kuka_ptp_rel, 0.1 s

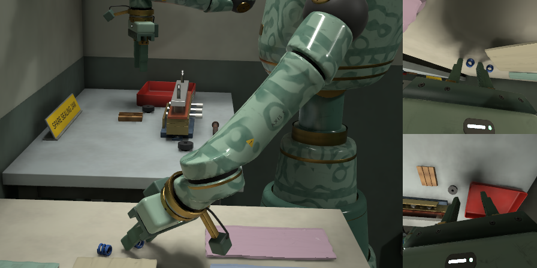R joints 30 34 -32 92 84 -123 -131, 448 -290 917, 1 -1 -100, 35 -94 1, 48. L joints 7 53 -34 45 156 -55 -100, 356 498 778, 53 -47 -71, 66 75 0, 32. Torso joints 448. Base. Camera 249 1390 1202, 2 -96 -27, -100 -2 3

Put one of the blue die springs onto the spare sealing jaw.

R: PTP_REL {A1 0.03, A2 -0.03, A3 -0.01, A4 -0.06, A5 -0.01, A6 0.00, A7 -0.02}
L: PTP_REL {A1 0.25, A2 -0.17, A3 -0.01, A4 -0.50, A5 0.05, A6 -0.36, A7 -0.02}
